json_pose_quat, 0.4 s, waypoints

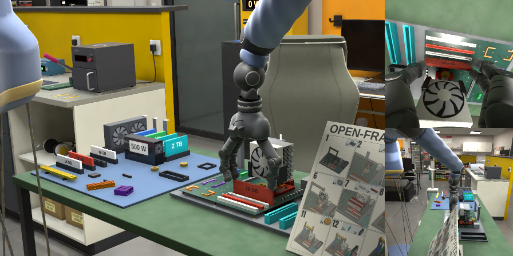R 451 -576 89, 3 1 -100, 36 93 2, 103, tips 0 -64 177, 15 62 179, -15 62 179. Base. Camera -961 -948 577, 91 34 -24, 34 -94 -4
{"arm": {"position": [0.451, -0.576, 0.089], "rotation": [0.013, 0.186, 0.982, 0.008], "gripper": 0.103, "thumb": [0.000, -0.064, 0.177], "index": [0.015, 0.062, 0.179], "middle": [-0.015, 0.062, 0.179]}, "base": [0.000, 0.000, 0.000]}

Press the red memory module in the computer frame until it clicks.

{"arm": {"position": [0.463, -0.551, 0.107], "rotation": [0.009, 0.186, 0.983, -0.001], "gripper": 0.095, "thumb": [0.000, -0.055, 0.178], "index": [0.015, 0.056, 0.179], "middle": [-0.015, 0.060, 0.179]}, "base": [0.000, 0.000, 0.001]}
